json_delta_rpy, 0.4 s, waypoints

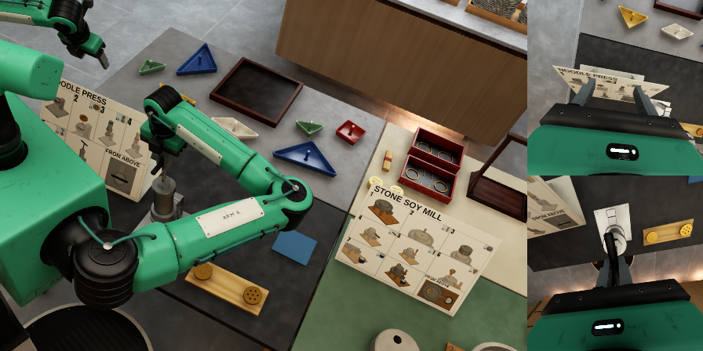R 422 13 362, 1 0 -100, 29 -96 1, 13. L 485 402 426, 36 15 -92, 34 -94 -1, 72. Base. Camera -114 -615 1337, 56 33 -76, 66 -73 17

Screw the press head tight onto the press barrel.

{"right": {"position": {"x": 0.8, "y": -0.1, "z": -5.0}, "rotation": {"roll": -0.1, "pitch": 0.1, "yaw": 0.0}, "grip": 0.27}, "left": {"position": {"x": 0.6, "y": 0.4, "z": -0.3}}}
